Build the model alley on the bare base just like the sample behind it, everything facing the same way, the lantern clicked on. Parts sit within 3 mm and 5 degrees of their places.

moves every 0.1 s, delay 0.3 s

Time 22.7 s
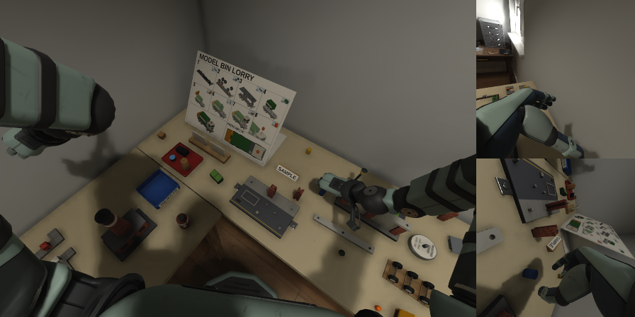C556 R576666329527588538418500558023t512515604i513564605m505537562r491534555e598556285 L399581323455551573574475563081t513510603i518411604m503411605r489410602e452502264 E508556

hold
hold
R500500499
hold
hold
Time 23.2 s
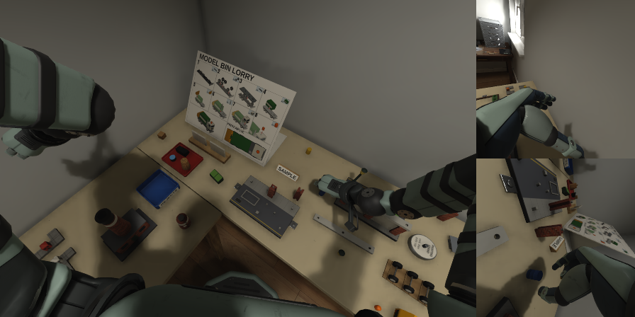C556 R576667329527588538418500557023t512515604i513564605m505537562r491534555e598557286 L399581323455551573574475563081t513510603i518411604m503411605r489410602e452502264 E508556

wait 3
R500499499
hold
hold
R500499499
hold
R500501499t500502500i500499500
R500508499t500505500i500496500
R499515499
R499517500t500504500i500496500
R500514500t500503500i500496500
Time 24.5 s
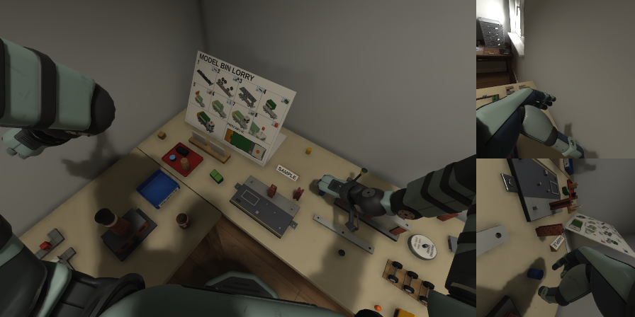C556 R576669329527588538418500557020t512518604i513562605m505537562r491534555e598559286 L399581323455551573574475563081t513510603i518411604m503411605r489410602e452502264 E508556

R500508499t500503500i500496500
Rt500503500i500496500
Rt500503500i500496500
Rt500503500i500496500
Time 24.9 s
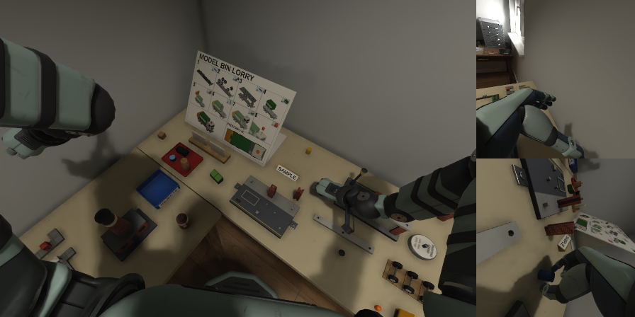C556 R576674328527588538418500557014t512521604i513558605m505537562r491534555e597564287 L399581323455551573574475563081t513510603i518411604m503411605r489410602e452502264 E508556

Rt500503500i500496500
Rt500503500i500495500
Rt500503500i500495500
Rt500501499i500498499
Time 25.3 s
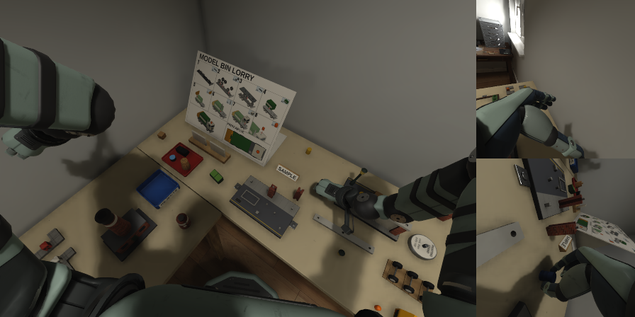C556 R576674329527588538418500557009t513524604i513553605m506537562r491534555e598564288 L399581323455551573574475563081t513510603i518411604m503411605r489410602e452502264 E508556

Rt501506498i501494498m500500499r500500498
Rt501508497i501493497m500500497
Rt501508498r500500497
Ri501493498m500500497
